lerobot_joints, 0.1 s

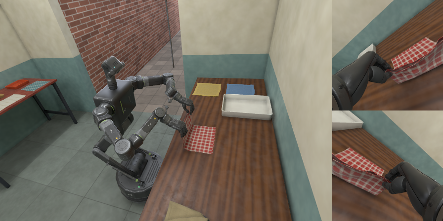R joints 79 38 -74 113 36 -82 72, 544 -106 147, 20 5 -98, 98 0 20, 0, tips 19 40 124, 22 55 126, 3 53 126, -13 48 122, -28 49 109. L joints 81 41 -77 114 37 -79 73, 544 120 147, 20 -5 -98, -98 1 -20, 0, tips 16 -40 124, 22 -53 126, 3 -49 125, -13 -47 122, -28 -49 109. Torso joints 254. Base. Camera 819 -955 986, -33 75 -58, 94 31 -13
{"right_j1.pos": 78.6, "right_j2.pos": 38.0, "right_j3.pos": -73.7, "right_j4.pos": 113.2, "right_j5.pos": 35.6, "right_j6.pos": -81.9, "right_j7.pos": 72.0, "right_grip.pos": 0, "right_thumb_x.pos": 18.6, "right_thumb_y.pos": 40.3, "right_thumb_z.pos": 123.6, "right_index_x.pos": 21.8, "right_index_y.pos": 55.2, "right_index_z.pos": 126.4, "right_middle_x.pos": 3.3, "right_middle_y.pos": 53.0, "right_middle_z.pos": 125.9, "right_ring_x.pos": -12.7, "right_ring_y.pos": 47.6, "right_ring_z.pos": 121.9, "right_little_x.pos": -27.8, "right_little_y.pos": 49.2, "right_little_z.pos": 109.4, "left_j1.pos": 81.3, "left_j2.pos": 40.9, "left_j3.pos": -76.8, "left_j4.pos": 113.9, "left_j5.pos": 37.5, "left_j6.pos": -79.2, "left_j7.pos": 72.8, "left_grip.pos": 0, "left_thumb_x.pos": 16.2, "left_thumb_y.pos": -40.3, "left_thumb_z.pos": 123.7, "left_index_x.pos": 22.4, "left_index_y.pos": -53.0, "left_index_z.pos": 126.4, "left_middle_x.pos": 3.2, "left_middle_y.pos": -49.0, "left_middle_z.pos": 124.5, "left_ring_x.pos": -12.9, "left_ring_y.pos": -47.5, "left_ring_z.pos": 121.8, "left_little_x.pos": -28.0, "left_little_y.pos": -49.0, "left_little_z.pos": 109.3, "t1.pos": 253.6, "forward.pos": 0.0, "left.pos": 0.0, "turn_left.pos": 0.0}

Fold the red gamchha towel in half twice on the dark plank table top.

{"right_j1.pos": 80.5, "right_j2.pos": 35.9, "right_j3.pos": -72.3, "right_j4.pos": 107.0, "right_j5.pos": 42.6, "right_j6.pos": -82.2, "right_j7.pos": 67.5, "right_grip.pos": 0, "right_thumb_x.pos": 20.0, "right_thumb_y.pos": 72.5, "right_thumb_z.pos": 106.4, "right_index_x.pos": 19.5, "right_index_y.pos": 33.9, "right_index_z.pos": 116.8, "right_middle_x.pos": 4.7, "right_middle_y.pos": 41.4, "right_middle_z.pos": 120.0, "right_ring_x.pos": -12.2, "right_ring_y.pos": 47.9, "right_ring_z.pos": 121.9, "right_little_x.pos": -27.8, "right_little_y.pos": 49.2, "right_little_z.pos": 109.4, "left_j1.pos": 83.1, "left_j2.pos": 38.8, "left_j3.pos": -75.6, "left_j4.pos": 107.6, "left_j5.pos": 44.7, "left_j6.pos": -79.4, "left_j7.pos": 68.0, "left_grip.pos": 0, "left_thumb_x.pos": 19.7, "left_thumb_y.pos": -72.3, "left_thumb_z.pos": 106.7, "left_index_x.pos": 18.4, "left_index_y.pos": -30.0, "left_index_z.pos": 116.4, "left_middle_x.pos": 4.5, "left_middle_y.pos": -41.0, "left_middle_z.pos": 120.0, "left_ring_x.pos": -12.9, "left_ring_y.pos": -47.4, "left_ring_z.pos": 121.8, "left_little_x.pos": -27.9, "left_little_y.pos": -48.9, "left_little_z.pos": 109.4, "t1.pos": 253.6, "forward.pos": 0.0, "left.pos": 0.0, "turn_left.pos": 0.0}
